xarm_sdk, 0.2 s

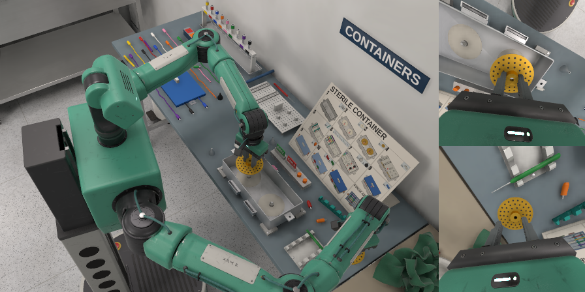R 686 -385 60, 0 -1 -100, 6 100 -1, 44. L 488 11 99, -1 0 -100, -45 89 0, 25. Base. Camera 82 -794 1274, 21 60 -77, 94 -34 0
right.set_servo_cartesian([686.4, -385.2, 59.6, -179.6, 0.3, 176.3])
right.set_gripper_position(341)
left.set_servo_cartesian([488.3, 10.6, 98.8, 179.8, -0.3, -153.0])
left.set_gripper_position(196)
base.move(0.0, 0.0, 0.0)

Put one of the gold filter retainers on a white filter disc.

right.set_servo_cartesian([686.3, -384.7, 60.0, -179.5, 0.3, 176.3])
left.set_servo_cartesian([489.9, 7.1, 96.2, 180.1, -0.2, -153.0])
left.set_gripper_position(2)
base.move(0.0, -0.2, 0.0)
